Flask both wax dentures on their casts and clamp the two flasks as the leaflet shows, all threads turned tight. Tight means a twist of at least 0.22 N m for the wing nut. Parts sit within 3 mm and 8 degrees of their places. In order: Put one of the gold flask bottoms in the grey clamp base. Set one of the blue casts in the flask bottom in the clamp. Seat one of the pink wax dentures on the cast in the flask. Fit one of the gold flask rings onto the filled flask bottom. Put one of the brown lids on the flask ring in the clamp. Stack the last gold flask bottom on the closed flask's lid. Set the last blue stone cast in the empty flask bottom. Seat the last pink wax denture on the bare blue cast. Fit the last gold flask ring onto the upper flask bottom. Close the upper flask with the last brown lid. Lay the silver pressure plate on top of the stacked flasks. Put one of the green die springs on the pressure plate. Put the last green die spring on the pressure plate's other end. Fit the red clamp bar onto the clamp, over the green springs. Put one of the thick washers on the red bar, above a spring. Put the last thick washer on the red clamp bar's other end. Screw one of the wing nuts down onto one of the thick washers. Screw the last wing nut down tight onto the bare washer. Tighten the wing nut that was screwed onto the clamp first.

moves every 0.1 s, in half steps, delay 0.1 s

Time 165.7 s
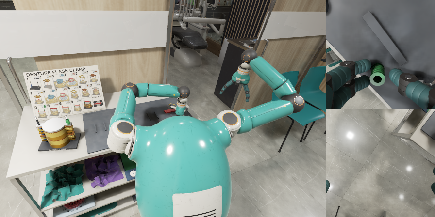C538 R616640471500600500413500548126t500425646i512574647m488574647e661614422 L540696468500600500527500596021t500519645i512481646m488480646e467636456

Lt500495500i500505500m500504500
Lt500496500i500505500m500504500
Lt500495500i500505500m500504500
Lt500501500i500505500m500499500
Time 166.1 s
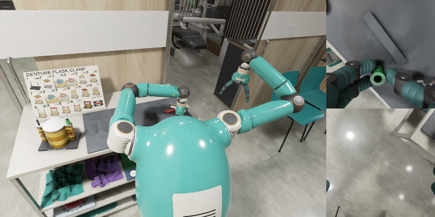C538 R616640471500600500413500548126t500425646i512574647m488574647e661614422 L540696468500600500527500596011t500514645i512487647m488484646e467636456

Lt500498499i500502499m500502499
Lt500494497i500504498m500505498
Lt500491496i500504497m500506498
hold
